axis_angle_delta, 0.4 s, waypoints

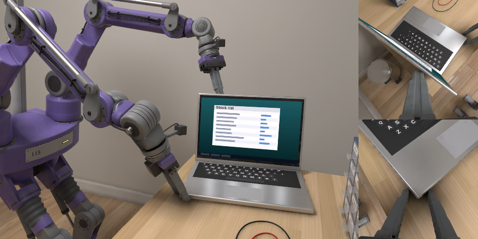R 623 -159 15, 27 35 -90, 80 -60 0, 38. L 648 125 223, 36 -29 -89, -64 -77 -1, 0. Camera 887 -801 401, -37 89 -26, 92 38 0

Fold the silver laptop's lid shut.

right position: 0.2 0.2 -0.1; rotation: 0.71 -0.17 0.69 0.8; gripper: 3.5
left position: 1.5 -9.9 -1.2; rotation: -0.19 0.01 -0.98 3.5; gripper: 0.0
